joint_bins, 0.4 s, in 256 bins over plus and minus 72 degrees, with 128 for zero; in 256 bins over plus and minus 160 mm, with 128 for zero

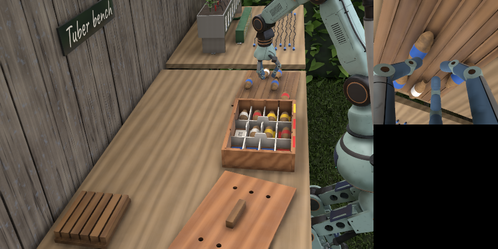R joints 30 14 105 1 50 -41, 385 -248 78, 0 -10 -100, 98 18 -2, 33, tips 0 -34 146, 15 8 146, -19 11 146. Torso joints 156. Base. Camera -30 1434 846, 38 -77 -50, -91 -40 -9

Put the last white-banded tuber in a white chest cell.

133 142 111 115 123 131 59 128 128 128 128 128 128 128 128 128 128 128 128 128
